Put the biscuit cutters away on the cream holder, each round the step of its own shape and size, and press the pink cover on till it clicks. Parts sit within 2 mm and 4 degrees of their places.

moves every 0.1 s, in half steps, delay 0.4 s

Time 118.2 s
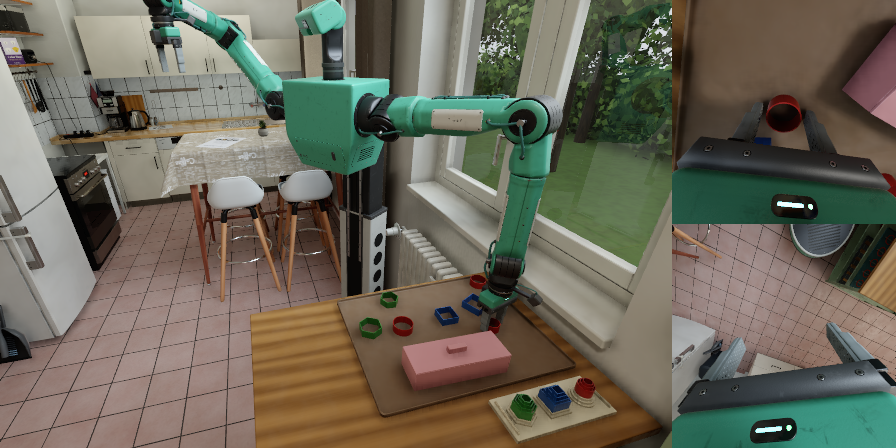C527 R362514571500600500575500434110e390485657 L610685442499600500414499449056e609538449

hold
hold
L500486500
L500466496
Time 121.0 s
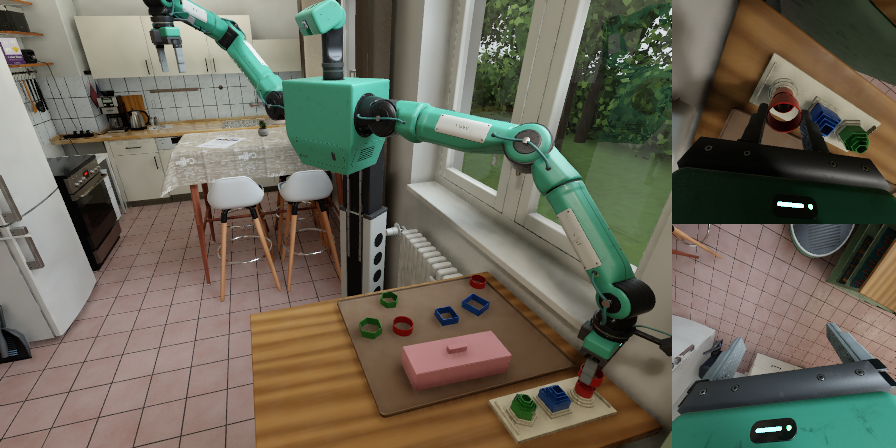C527 R362514571500600500575500434110e390485657 L639667384499600500419499442043e614556454

L500526504
L500524504499500498500
L499518503
L499512503
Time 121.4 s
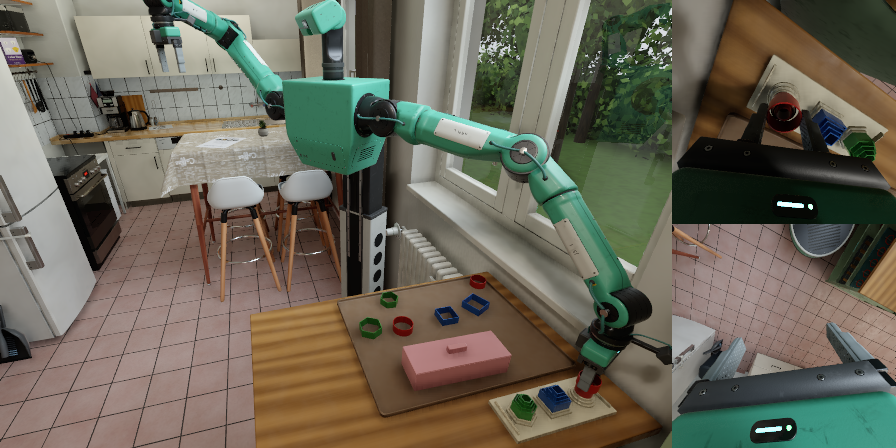C527 R362514571500600500575500434110e390485657 L640674384499600500419499442043e613561453

L499508503
L499506503
hold
hold
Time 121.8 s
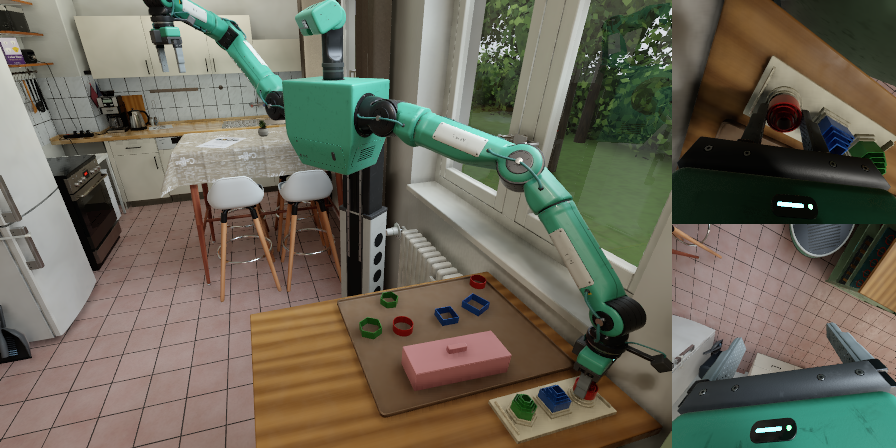C527 R362514571500600500575500434110e390485657 L640679384500600499419499442043e612567453

hold
hold
hold
hold
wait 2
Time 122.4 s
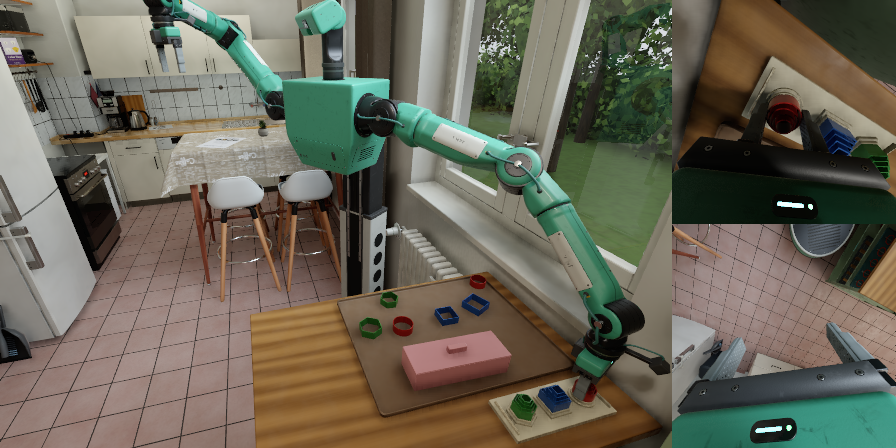C527 R362514571500600500575500434110e390485657 L640680384500600499419499442043e611569453

L500496504500500500511
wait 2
L499498503
L498480501
L495446503500502500500
L479424503500506500500
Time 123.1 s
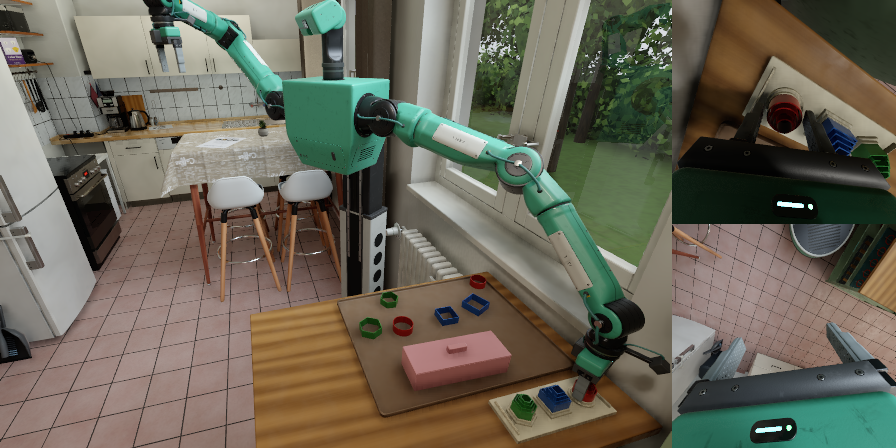C527 R362514571500600500575500434110e390485657 L640680384500600500419500442054e611569453

L446422504500514500500
L420436506500518500511
L405458508501520502500
L398478512501520502500
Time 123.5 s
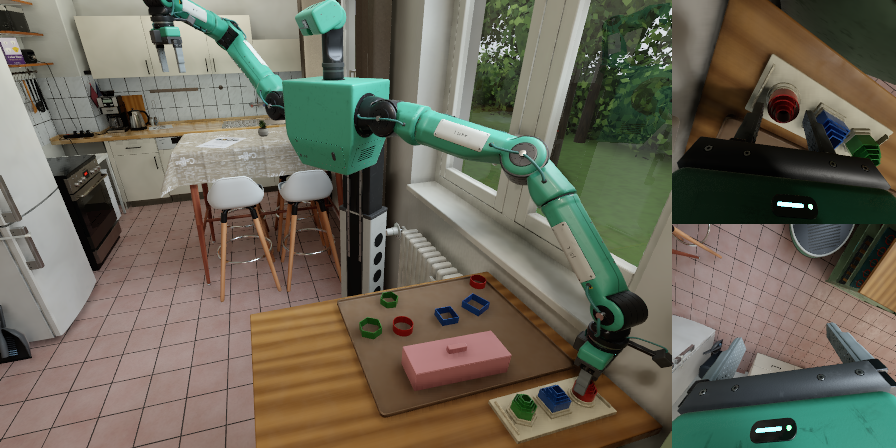C527 R363514571499600500575500434110e390485657 L639673384500600500418500443054e613563453

L396488518501520502500
L397494522501518502500
L398496529498518501500
L400496535498520501500
